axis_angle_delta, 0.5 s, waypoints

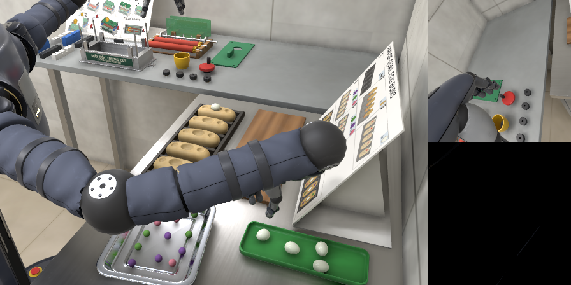R 540 -432 82, 0 1 -100, -20 98 1, 29, tips 15 25 124, 24 69 125, 7 69 125, -10 40 66, -22 40 59. L 500 280 254, 0 0 -100, -100 0 0, 96, tips 15 12 123, 21 -106 124, 4 -106 125, -13 -107 122, -28 -104 102. Camera 291 -941 605, 24 79 -56, 96 -30 -1

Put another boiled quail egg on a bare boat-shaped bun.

right position: -0.2 -1.8 -1.9; rotation: -0.28 0.10 0.95 3.1; gripper: 2.9; thumb: 0.0 0.1 0.0; ring: 0.0 0.0 0.0; little: 0.0 0.0 0.0
left position: 0.0 0.0 0.0
